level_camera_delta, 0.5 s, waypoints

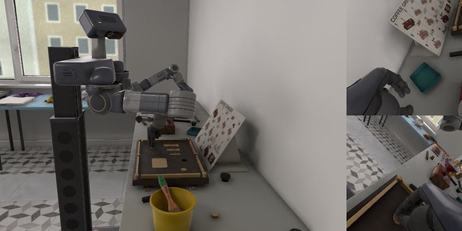R -97 496 1246, -1 100 2, -32 -2 95, 0, tips 15 42 124, 24 50 125, 6 51 125, -10 40 61, -21 40 55. L 90 375 1705, 0 100 0, -82 0 57, 21, tips 15 -29 124, 24 -65 126, 7 -65 126, -10 -40 66, -21 -39 60. Base. Camera 555, 1 26 96, 100 -2 0

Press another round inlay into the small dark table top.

R502516496499500500500t501505498i499497499m500497499r500501498l500501498 L500500500500500500499t500500500i499501500m500500500r500500500l500500500 B500500500
